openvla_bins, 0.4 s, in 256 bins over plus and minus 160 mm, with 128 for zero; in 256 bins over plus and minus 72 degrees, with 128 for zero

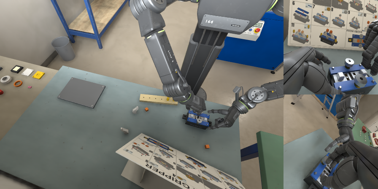R 234 65 658, 9 54 84, 98 7 -16, 25, tips 13 20 104, 20 58 105, 5 58 104, -8 34 55, -18 33 49. L 312 115 662, -73 21 65, 24 -82 52, 48, tips 13 2 105, 13 -81 106, 5 -36 62, -8 -34 55, -18 -33 50. Base. Camera 677, -1 -54 -84

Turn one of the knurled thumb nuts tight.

146 129 127 127 110 108 93 128 128 128 128 128 128 128 128 128 128 128 129 128 128 128 130 130 130 131 123 136 155 128 128 128 128 128 128 128 128 128 128 128 128 128 128 128 128 128 128
